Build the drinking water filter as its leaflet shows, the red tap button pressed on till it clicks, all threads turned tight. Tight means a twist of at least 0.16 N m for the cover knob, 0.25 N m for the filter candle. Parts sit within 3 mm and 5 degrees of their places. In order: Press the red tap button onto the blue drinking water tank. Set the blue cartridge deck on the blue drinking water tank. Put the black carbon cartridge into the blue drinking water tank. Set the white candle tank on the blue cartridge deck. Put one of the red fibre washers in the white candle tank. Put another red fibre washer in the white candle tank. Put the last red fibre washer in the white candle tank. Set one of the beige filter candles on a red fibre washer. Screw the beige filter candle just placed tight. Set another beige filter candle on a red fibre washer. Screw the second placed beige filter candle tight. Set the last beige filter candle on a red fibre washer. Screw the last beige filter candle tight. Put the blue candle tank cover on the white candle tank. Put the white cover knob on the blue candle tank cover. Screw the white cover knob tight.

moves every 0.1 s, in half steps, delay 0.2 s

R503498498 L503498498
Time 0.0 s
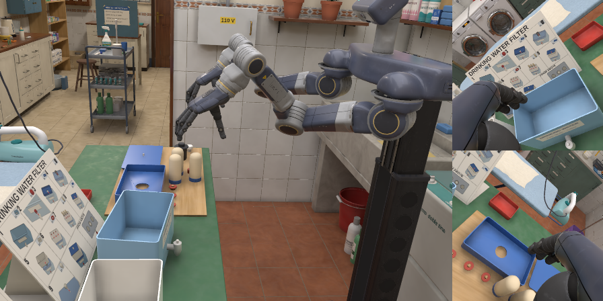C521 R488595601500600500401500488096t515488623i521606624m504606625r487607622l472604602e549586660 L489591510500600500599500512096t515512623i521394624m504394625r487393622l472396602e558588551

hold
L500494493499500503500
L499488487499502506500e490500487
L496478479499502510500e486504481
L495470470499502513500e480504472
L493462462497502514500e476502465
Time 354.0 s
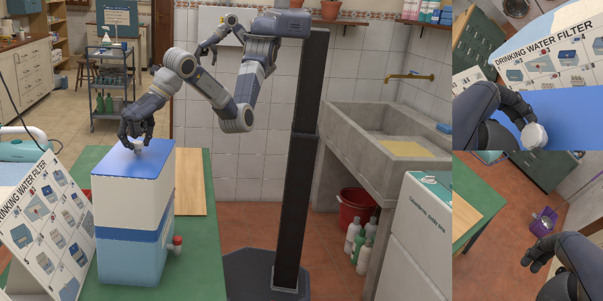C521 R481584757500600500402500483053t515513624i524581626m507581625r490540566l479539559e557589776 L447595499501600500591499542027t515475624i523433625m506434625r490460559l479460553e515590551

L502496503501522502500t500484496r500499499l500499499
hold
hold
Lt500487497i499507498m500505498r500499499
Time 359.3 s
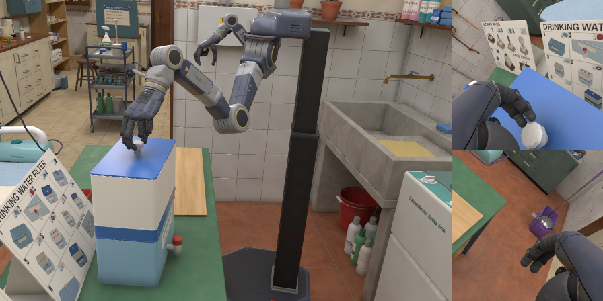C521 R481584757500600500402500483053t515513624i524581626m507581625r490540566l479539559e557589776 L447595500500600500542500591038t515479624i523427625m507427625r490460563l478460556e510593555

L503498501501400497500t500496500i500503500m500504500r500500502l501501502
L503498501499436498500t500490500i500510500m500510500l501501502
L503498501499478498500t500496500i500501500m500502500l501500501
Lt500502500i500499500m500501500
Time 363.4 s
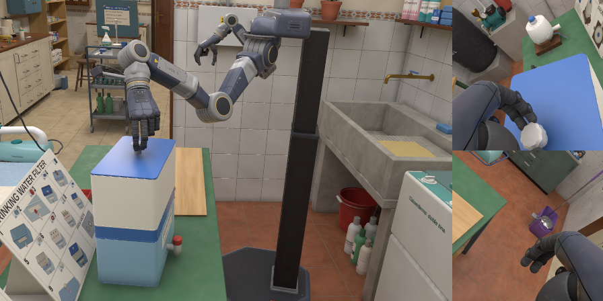C521 R481584757500600500401500483053t515513624i524581626m507581625r490540566l479539559e557589776 L447595499500600500470500595028t516475624i524431625m506432625r490460566l478461559e498586556

L503498501501610502500r500500497l500500498
L503498501501610502500r500500497l500500498
L503498501501610502500r500500497l500500498
L503498501501610502500
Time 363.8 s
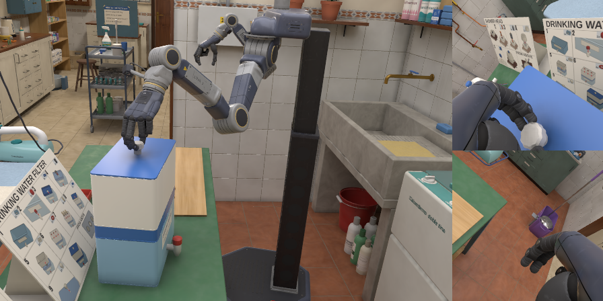C521 R481584757500600500402500483053t515513624i524581626m507581625r490540566l479539559e557589776 L447595499501600500549499587027t516474624i523432625m506433625r490460562l479460555e511593554

L503498501501608502500t499485496r500499497l500499498
L503498501499602503500
L504498502500564504500
Lr499499499l500499499
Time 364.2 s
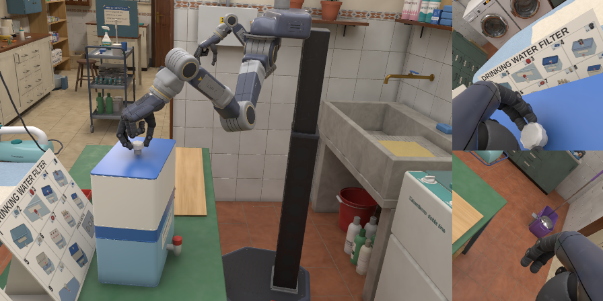C521 R481584757500600500402500483053t515513624i524581626m507581625r490540566l479539559e557589776 L447595499501600500597499523027t516474624i523432625m506433625r490460558l479460553e515587549

hold
L501498502500500500500
Lr500498499
hold
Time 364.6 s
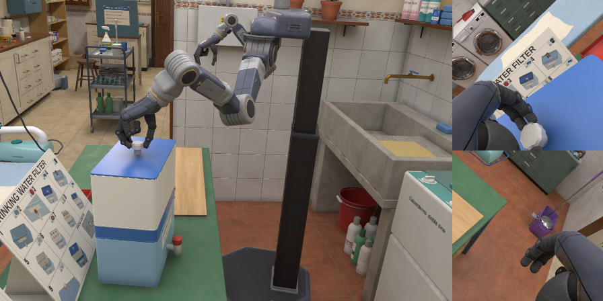C521 R481584757500600500402500483053t515513624i524581626m507581625r490540566l479539559e557589776 L448596499499600500600501495027t515474624i523432625m506432625r490459557l478459551e514583546

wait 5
Lt500492498i500504499m500504498
L503500501500498500500t501500500i500501500m500501500
L503500501500494500500t500501500i500498500m500498500
L504500502500484500500t500502500i500497500m500497500
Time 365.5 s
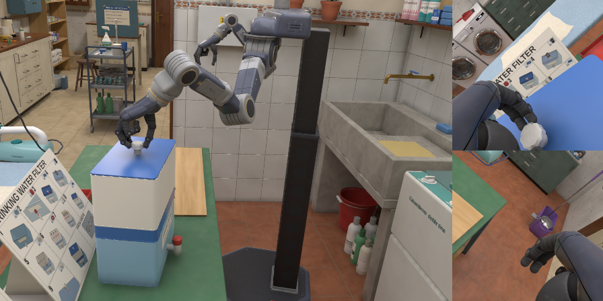C521 R481584757500600500402500483053t515513624i524581626m507581625r490540566l479539559e557589776 L447596499499600500600501495027t515475624i524432625m506432625r490457556l478458551e514583546

L504500502500450500500t500503500i500496500m500496500e514532515
L503500501501414497500t500503500m500497500
L501498502500398500500m500497500r500501502l500501501
L500496504500394500500t500502500i500499500r500503503
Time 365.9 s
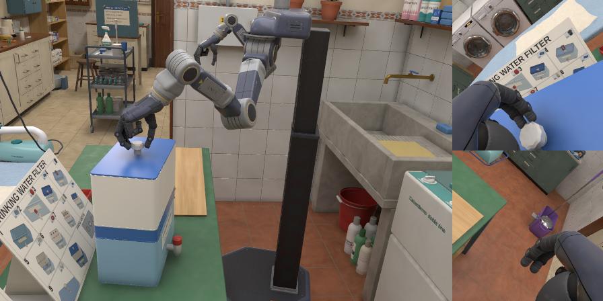C521 R481584757500600500402500483053t515513624i524581626m507581625r490540566l479539559e557589776 L448596499500600500597500523034t515478624i524428625m506429625r490457556l478458551e516586548

L501496502500394500500i500499500r500502506l501502505
L500498500499394498500r500501505l501501504
L501500502499392498500e451486509
L503498501499392498500r500500502l500500502
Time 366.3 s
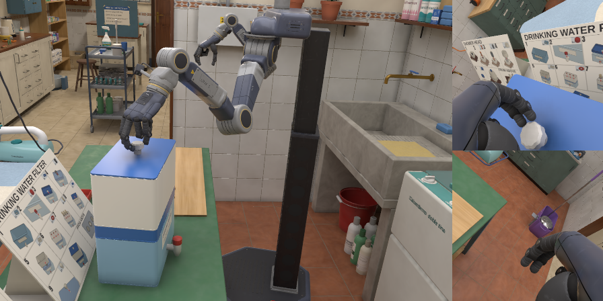C521 R481584757500600500401500483053t515513624i524581626m507581625r490540566l479539559e557589776 L447596500500600501560500580038t515480624i524427625m506426625r490459559l478460553e513593554

L503498498499394498500r500500502
L503498501500400500500t500496500i500504500m500504500r500500503l500501503
L501498502502436499500t500493500i500508500m500508500
L501498502501476497500t500495500i500502500m500502500r500500501
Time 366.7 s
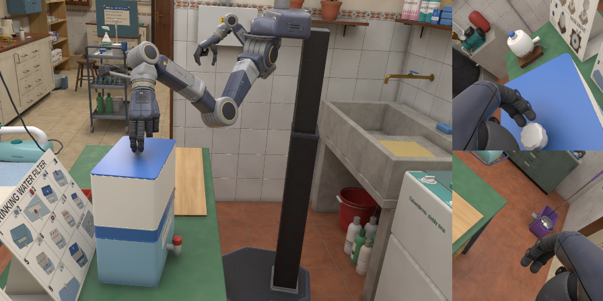C521 R481584757500600500402500483053t515513624i524581626m507581625r490540566l479539559e557589776 L447596499499600500473500596038t515480624i524427625m506426625r490459564l478461557e501588556

Lt500499500i500502500m500502500r500500501
L506498501500510500500t501496499i500503499m500503499
L504498500500550500500t501489498i499506499m500506498r500500498l501499498e538526493
L503498501500588500500t501483496i499509498m500508497r500500497
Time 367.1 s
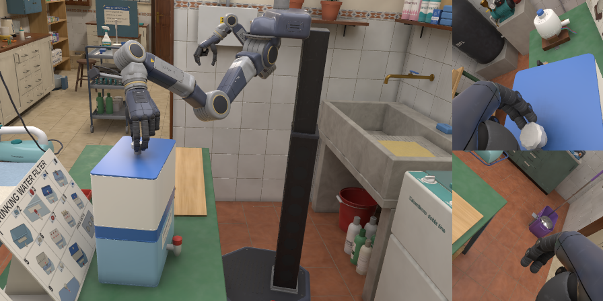C521 R481584757500600500402500483053t515513624i524581626m507581625r490540566l479539559e557589776 L447596499500600500456500590030t515476624i524431625m506431625r490460566l478461559e495584557

L504498502500606500500r500500497l501499497
L503498501500610500500t500484496i499509498m500508498r500500497
L503498501501610502500i499510498r500500497l500500498e556518488
L503498501499610503500r500500497l500500498
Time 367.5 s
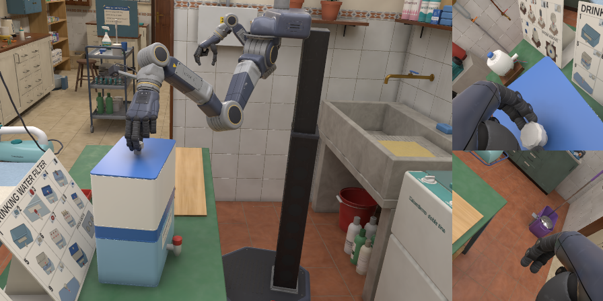C521 R481584757500600500402500483053t515513624i524581626m507581625r490540566l479539559e557589776 L447596500501600500519499598027t516474624i524432625m506432625r490459563l479460557e505591556

L501498502499610503500
L501498502501610502500r500499497l500499498
L501498502501610502500
L503498501499602503500t500483495r500499497l500499498
